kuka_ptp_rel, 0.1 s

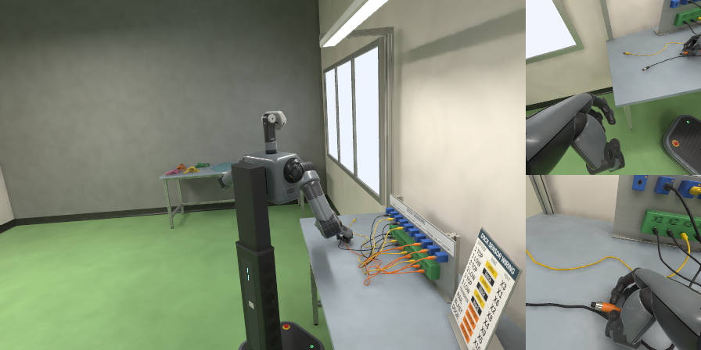R joints -8 41 -51 114 -15 -64 124, 418 -155 8, 20 42 -88, 64 -74 -21, 0, tips 16 33 107, 25 56 109, 6 44 71, -13 41 63. L joints -20 58 19 120 80 -84 -2, 381 412 194, -38 -16 -91, -89 35 31, 13, tips 18 -26 108, 26 -67 108, 6 -44 75, -13 -41 67. Torso joints 810. Base. Camera -991 -1385 849, 56 80 -22, 80 -59 -9

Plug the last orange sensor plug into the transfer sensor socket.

R: PTP_REL {A1 -0.49, A2 -0.80, A3 -0.47, A4 3.02, A5 -0.69, A6 -4.77, A7 1.27}
R: GRIP(0.0)
L: PTP_REL {A1 0.03, A2 -0.05, A3 -0.14, A4 -0.17, A5 -0.07, A6 0.11, A7 -0.15}
L: GRIP(13.1)
SET_torso({t1 1.1})
